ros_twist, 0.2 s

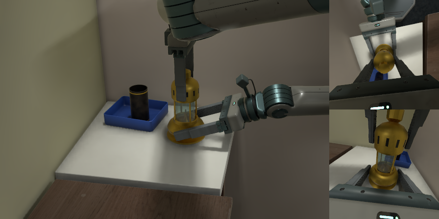R 602 -171 29, 93 10 -35, 11 -99 0, 99. L 595 -171 136, 0 0 -100, -7 100 0, 72. Base. Camera 238 948 675, 31 -84 -45, -94 -33 -4

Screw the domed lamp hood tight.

right_twist: {linear: {x: 0.000, y: 0.000, z: 0.000}, angular: {x: 0.00, y: 0.00, z: 0.00}}
right_gripper: {position: 0.089}
left_twist: {linear: {x: 0.000, y: 0.000, z: 0.000}, angular: {x: 0.00, y: 0.00, z: -0.18}}
left_gripper: {position: 0.062}
cmd_vel: {linear: {x: 0.000, y: 0.000}, angular: {z: 0.00}}
